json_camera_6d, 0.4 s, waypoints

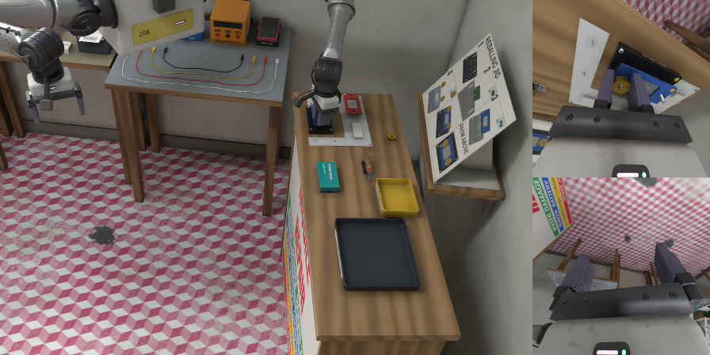R -497 -159 1479, -1 72 70, -94 24 -26, 94. L 171 -184 1902, -5 70 71, -31 -69 66, 24. Base. Camera 1262, 5 -70 -71
{"right": {"position": [-0.497, -0.159, 1.479], "rotation": [0.352, 0.657, -0.667, -0.936, 0.237, -0.261], "gripper": 0.094}, "left": {"position": [0.171, -0.184, 1.902], "rotation": [-0.949, 0.188, -0.252, -0.311, -0.687, 0.657], "gripper": 0.024}, "base": [0.000, 0.000, 0.000]}

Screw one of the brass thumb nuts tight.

{"right": {"position": [-0.497, -0.159, 1.479], "rotation": [0.352, 0.657, -0.667, -0.936, 0.237, -0.260], "gripper": 0.094}, "left": {"position": [0.171, -0.184, 1.902], "rotation": [-0.792, -0.460, 0.401, 0.608, -0.543, 0.579], "gripper": 0.012}, "base": [0.000, 0.000, 0.000]}
